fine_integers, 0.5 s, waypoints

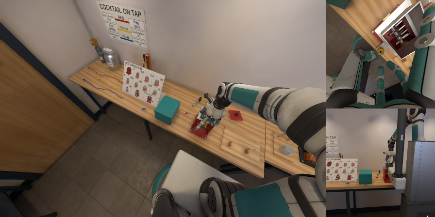R 415 137 247, 0 0 -100, -7 -100 0, 32, tips 0 -24 147, 113 -37 129, 14 19 146, -14 20 147, -112 -37 129. Base. Camera 2 223 840, 48 28 -83, 50 -87 0
41450,13698,24700,31347,-1107,-27,3230,0,-2438,14651,11263,-3675,12922,1372,1919,14609,-1422,1992,14681,-11224,-3654,12926,0,0,0

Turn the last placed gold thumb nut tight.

41485,13671,24824,31334,-1105,-74,1405,0,-1440,14651,10565,-3386,13476,772,1119,14609,-823,1193,14681,-10114,-3265,13743,1,-6,0
